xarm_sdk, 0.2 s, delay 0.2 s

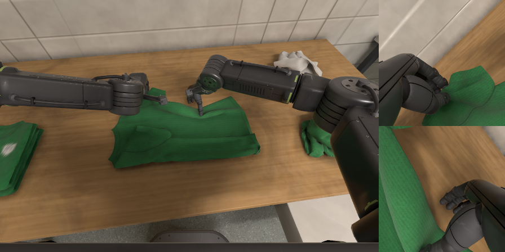R 568 -21 824, -20 -3 -98, 88 43 -19, 70, tips 12 -2 104, 18 80 106, 3 81 106, -11 80 103, -23 82 89. L 545 142 913, 30 5 -95, -95 -9 -30, 0, tips 12 -39 102, 19 -49 106, 4 -48 105, -10 -41 102, -24 -43 92. Base. Head 0 55. Camera 127 1 1334, 57 0 -82, 0 -100 0
right.set_servo_cartesian([568.3, -21.3, 824.4, -168.8, -3.6, 115.3])
right.set_gripper_position(736)
right.move_thumb(12.3, -1.8, 104.4)
right.move_index(17.7, 80.4, 105.6)
right.move_middle(3.3, 80.8, 105.5)
right.move_ring(-11.0, 80.4, 102.5)
right.move_little(-23.1, 81.6, 89.1)
left.set_servo_cartesian([545.4, 142.0, 913.2, -162.3, 1.1, -84.2])
left.set_gripper_position(0)
left.move_thumb(12.3, -38.9, 102.2)
left.move_index(19.3, -48.9, 106.1)
left.move_middle(3.8, -47.8, 105.5)
left.move_ring(-10.4, -41.1, 102.5)
left.move_little(-23.5, -42.6, 92.0)
base.move(0.0, 0.0, 0.0)
head.move(0.0, 55.0)

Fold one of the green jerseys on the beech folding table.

right.set_servo_cartesian([533.0, -32.3, 824.3, -168.6, -3.7, 115.3])
right.set_gripper_position(737)
right.move_thumb(12.3, -1.9, 104.5)
right.move_index(17.7, 80.5, 105.6)
right.move_middle(3.3, 80.9, 105.5)
right.move_ring(-11.0, 80.6, 102.5)
right.move_little(-23.0, 81.7, 89.3)
left.set_servo_cartesian([545.4, 141.7, 913.3, -162.3, 1.1, -84.2])
left.move_thumb(16.6, -62.6, 88.7)
left.move_index(16.2, -29.0, 96.9)
left.move_middle(3.6, -39.1, 101.6)
left.move_ring(-10.4, -41.0, 102.5)
left.move_little(-23.5, -43.4, 91.9)
